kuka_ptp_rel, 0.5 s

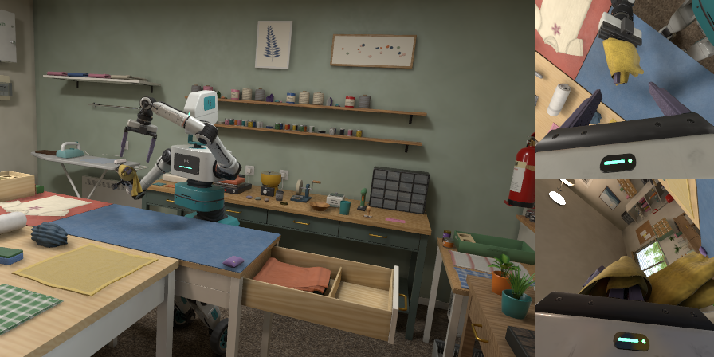R joints 21 37 -29 126 87 -10 102, 483 -25 400, 53 78 34, -47 60 -65, 5. L joints 129 13 -91 68 124 -97 -58, 468 7 469, 12 -20 -97, -87 46 -20, 110. Torso joints 301. Base. Camera 1522 1558 724, -80 -58 -17, -60 80 8

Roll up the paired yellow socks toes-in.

R: PTP_REL {A1 0.41, A2 0.07, A3 -0.13, A4 -0.38, A5 8.91, A6 -1.66, A7 8.01}
R: GRIP(0.3)
L: PTP_REL {A1 1.22, A2 -1.29, A3 -0.18, A4 0.82, A5 -0.56, A6 -0.66, A7 1.78}
